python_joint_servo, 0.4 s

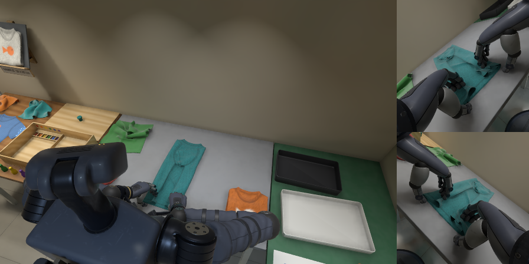R joints 47 41 -103 138 -5 -77 92, 316 -35 19, 6 20 -98, 95 30 12, 46, tips 15 16 124, 21 77 125, 4 77 126, -13 78 122, -28 80 109. L joints 31 54 -83 140 -1 -63 75, 325 81 18, 5 -20 -98, -92 36 -12, 46, tips 14 -17 124, 21 -77 125, 4 -78 125, -13 -78 122, -27 -80 110. Torso joints 674. Base. Camera -108 -300 1020, 66 20 -72, 28 -96 -2
right.servo_j([0.829, 0.710, -1.791, 2.411, -0.093, -1.350, 1.614])
right.gripper.move(0.046)
right.move_thumb(0.015, 0.016, 0.124)
right.move_index(0.021, 0.077, 0.125)
right.move_middle(0.004, 0.077, 0.126)
right.move_ring(-0.013, 0.078, 0.122)
right.move_little(-0.028, 0.080, 0.109)
left.servo_j([0.543, 0.939, -1.447, 2.437, -0.023, -1.100, 1.313])
left.gripper.move(0.046)
left.move_thumb(0.014, -0.017, 0.124)
left.move_index(0.021, -0.077, 0.125)
left.move_middle(0.004, -0.078, 0.125)
left.move_ring(-0.013, -0.078, 0.122)
left.move_little(-0.027, -0.080, 0.110)
torso.move(0.674)
base.move(0.000, 0.000, 0.000)

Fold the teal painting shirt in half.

right.servo_j([0.827, 0.711, -1.793, 2.403, -0.095, -1.344, 1.615])
right.gripper.move(0.036)
right.move_thumb(0.015, 0.021, 0.124)
right.move_index(0.021, 0.072, 0.125)
right.move_middle(0.004, 0.072, 0.125)
right.move_ring(-0.013, 0.072, 0.122)
right.move_little(-0.028, 0.076, 0.109)
left.servo_j([0.543, 0.939, -1.447, 2.433, -0.023, -1.096, 1.314])
left.gripper.move(0.036)
left.move_thumb(0.015, -0.022, 0.124)
left.move_index(0.021, -0.072, 0.125)
left.move_middle(0.004, -0.073, 0.125)
left.move_ring(-0.013, -0.073, 0.122)
left.move_little(-0.027, -0.077, 0.109)
